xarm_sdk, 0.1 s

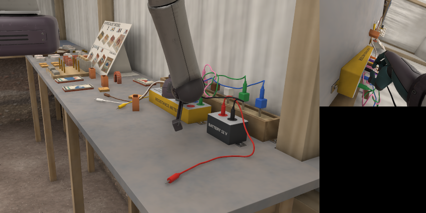R 538 3 75, 81 47 -35, -50 87 2, 2, tips 17 35 106, 18 59 108, 7 45 63, -10 43 56, -22 42 51. Base. Camera 28 -824 352, 43 85 -31, 89 -45 1
arm.set_servo_cartesian([537.9, 2.6, 75.0, 176.6, 69.2, -153.5])
arm.set_gripper_position(20)
arm.move_thumb(16.8, 34.5, 106.4)
arm.move_index(18.4, 58.6, 108.1)
arm.move_middle(6.6, 45.1, 62.5)
arm.move_ring(-10.1, 43.4, 56.1)
arm.move_little(-22.0, 42.2, 51.0)
base.move(0.0, 0.0, 0.0)

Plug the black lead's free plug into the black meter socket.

arm.set_servo_cartesian([510.8, -21.3, 120.1, 188.7, 59.5, -146.1])
arm.set_gripper_position(95)
arm.move_thumb(16.8, 29.4, 107.7)
arm.move_index(17.4, 64.1, 108.3)
arm.move_middle(6.6, 44.1, 68.0)
arm.move_ring(-10.0, 42.4, 60.6)
arm.move_little(-21.5, 41.2, 55.0)
base.move(-0.1, 0.0, 0.0)
